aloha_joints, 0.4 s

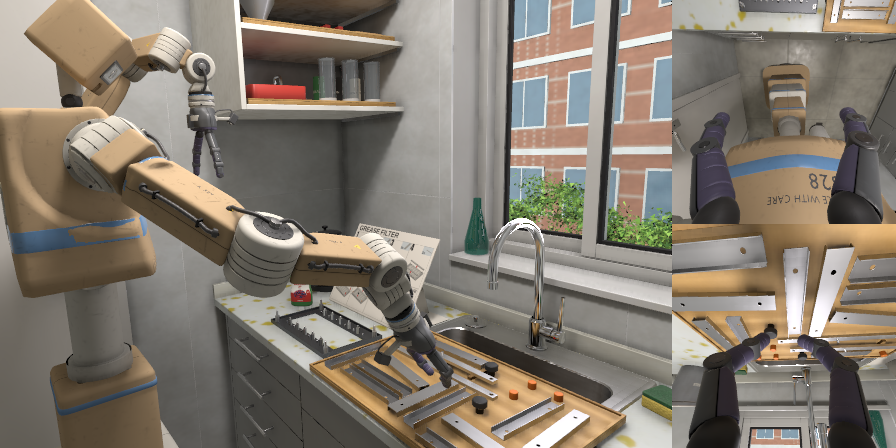R joints 36 54 -41 68 -46 -26 -7, 500 -511 110, 50 -6 -87, 16 99 3, 32, tips 0 -25 146, 0 24 147. L joints 148 -6 -102 89 -70 57 -81, 284 14 504, 0 0 -100, 0 -100 0, 126, tips 0 75 146, 0 -74 147. Torso joints 659. Base. Camera -127 -1043 552, 59 79 -17, 80 -60 -4
[2.580, -0.105, -1.788, 1.552, -1.216, 1.003, -1.408, 1.00, 0.000, 0.075, 0.146, 0.000, -0.074, 0.147, 0.623, 0.943, -0.709, 1.192, -0.797, -0.446, -0.120, 0.25, 0.000, -0.025, 0.146, 0.000, 0.024, 0.147, 0.659, 0.000, 0.000, 0.000]

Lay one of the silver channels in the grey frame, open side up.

[2.580, -0.106, -1.786, 1.553, -1.216, 1.003, -1.406, 1.00, 0.000, 0.075, 0.146, 0.000, -0.074, 0.147, 0.751, 0.762, -0.810, 0.841, -0.724, -0.340, -0.377, 0.25, 0.000, -0.025, 0.146, 0.000, 0.024, 0.147, 0.659, 0.000, 0.000, 0.000]
